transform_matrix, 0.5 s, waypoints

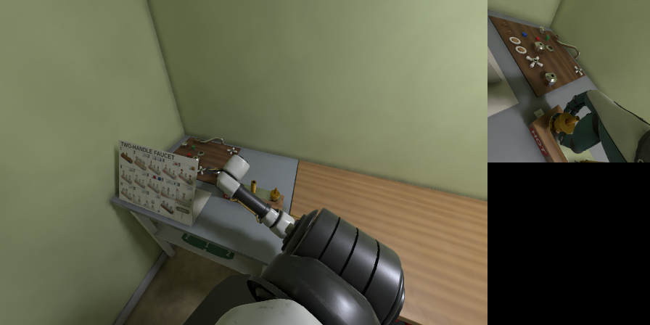R 429 -414 101, 1 0 -100, 74 -67 0, 34, tips 14 22 124, 24 71 125, 7 71 125, -10 43 56, -22 42 51. Base. Head -48 42. Camera 48 -67 689, 50 -55 -67, -74 -67 0
matrix: 0.673 0.739 0.007 0.429 0.739 -0.673 0.003 -0.414 0.006 0.003 -1.000 0.101; gripper: 0.034; thumb: 0.014 0.022 0.124; index: 0.024 0.071 0.125; middle: 0.007 0.071 0.125; ring: -0.010 0.043 0.056; little: -0.022 0.042 0.051
base: 0.000 0.000 0.000
head: -0.837 0.733

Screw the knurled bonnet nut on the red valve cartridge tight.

matrix: 0.792 0.610 0.004 0.428 0.610 -0.792 0.002 -0.414 0.004 0.000 -1.000 0.101; gripper: 0.048; thumb: 0.015 0.015 0.124; index: 0.024 0.078 0.125; middle: 0.007 0.078 0.125; ring: -0.010 0.040 0.060; little: -0.022 0.040 0.055
head: -0.835 0.733
